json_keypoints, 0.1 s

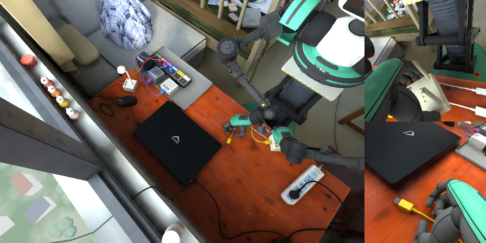R 502 -96 5, 36 14 -92, 37 -93 0, 15, tips 17 26 106, 18 68 108, 7 44 74, -10 40 66, -21 39 60. L 400 88 74, -10 14 -98, 77 64 1, 63, tips 16 -8 124, 21 -86 125, 4 -86 125, -12 -85 122, -27 -84 109. Base. Camera 878 -27 878, -26 -31 -91, -71 70 -3
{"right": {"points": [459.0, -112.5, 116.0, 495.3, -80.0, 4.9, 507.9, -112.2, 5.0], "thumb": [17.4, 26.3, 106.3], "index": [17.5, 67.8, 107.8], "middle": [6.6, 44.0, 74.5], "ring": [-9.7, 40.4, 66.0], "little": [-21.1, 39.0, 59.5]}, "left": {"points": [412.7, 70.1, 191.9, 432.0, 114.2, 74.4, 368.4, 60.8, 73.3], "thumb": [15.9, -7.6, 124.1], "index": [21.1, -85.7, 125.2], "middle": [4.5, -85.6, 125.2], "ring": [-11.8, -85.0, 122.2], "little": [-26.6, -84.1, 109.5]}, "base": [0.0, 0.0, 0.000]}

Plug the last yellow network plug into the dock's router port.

{"right": {"points": [462.3, -110.5, 115.6, 498.9, -78.3, 4.5, 511.2, -110.6, 4.6], "thumb": [17.3, 25.9, 106.0], "index": [17.5, 68.2, 107.7], "middle": [6.6, 44.0, 74.6], "ring": [-9.7, 40.5, 66.2], "little": [-20.5, 39.1, 59.3]}, "left": {"points": [412.2, 72.2, 192.6, 425.9, 111.3, 74.9, 373.8, 67.7, 74.0], "thumb": [19.1, -67.6, 101.1], "index": [19.8, -50.1, 117.3], "middle": [4.7, -67.7, 121.7], "ring": [-11.9, -76.9, 121.1], "little": [-25.7, -80.0, 110.4]}, "base": [0.0, -0.2, 0.000]}
